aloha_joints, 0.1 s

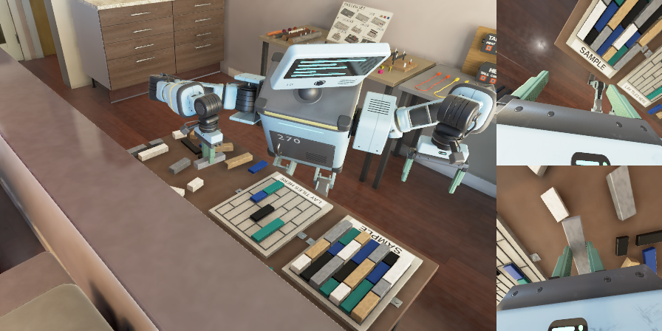R joints 139 69 -86 135 -75 98 -82, 371 -283 83, 0 0 -100, -51 -86 0, 28. L joints 18 125 37 95 125 -101 25, 453 411 260, 0 0 -100, 0 -100 0, 110. Torso joints 270. Base. Camera 1373 210 842, -77 -26 -58, -36 93 6
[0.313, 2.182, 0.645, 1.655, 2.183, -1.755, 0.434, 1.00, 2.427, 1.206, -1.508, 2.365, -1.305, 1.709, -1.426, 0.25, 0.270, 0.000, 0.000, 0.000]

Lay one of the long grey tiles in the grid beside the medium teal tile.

[0.315, 2.182, 0.645, 1.655, 2.183, -1.756, 0.434, 1.00, 2.433, 1.034, -1.497, 2.369, -1.278, 1.678, -1.278, 0.19, 0.270, 0.000, 0.000, 0.000]
